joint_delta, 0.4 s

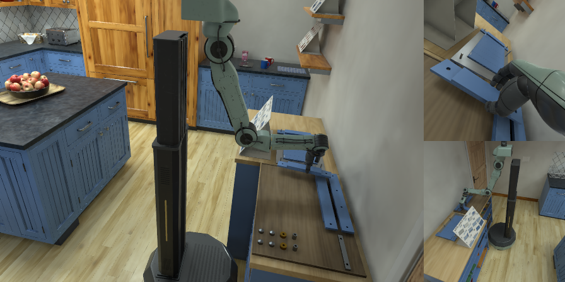R joints -3 16 78 39 -82 -74, 587 162 77, 2 7 -100, 25 97 7, 44, tips 20 25 148, 31 88 150, 8 88 150, -13 51 68. Torso joints 835. Base. Camera 179 -1194 912, -8 87 -48, 99 12 6

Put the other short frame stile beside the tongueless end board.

R404564404509531484485t504535489i499481496m499484495r500499500 B500500500
